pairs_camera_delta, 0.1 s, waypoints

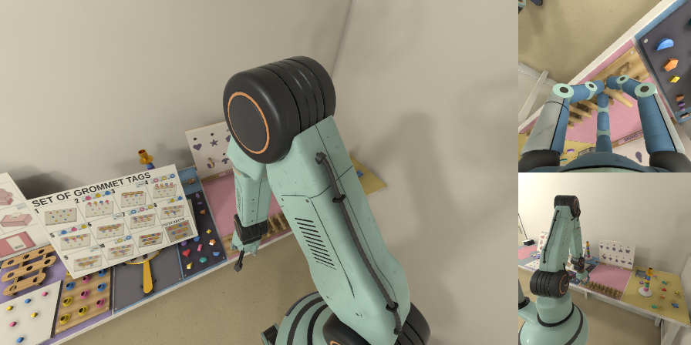R -52 266 720, -12 52 84, -70 -65 30, 8, tips 0 -9 143, 13 4 145, -13 4 145. Base. Head -25 47. Camera 1562, 0 -68 -73

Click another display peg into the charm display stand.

position x=-20 y=-87 z=+23 rotation rx=+0.5 ry=+0.9 rz=-0.8 grip=-8 thumb thumb_x=+0 thumb_y=+3 thumb_z=-1 index index_x=-11 index_y=-3 index_z=-5 middle middle_x=+11 middle_y=-3 middle_z=-5 | base forward=+0 left=+0 turn_left=+0.0 | head pan=+0.4 tilt=-0.1
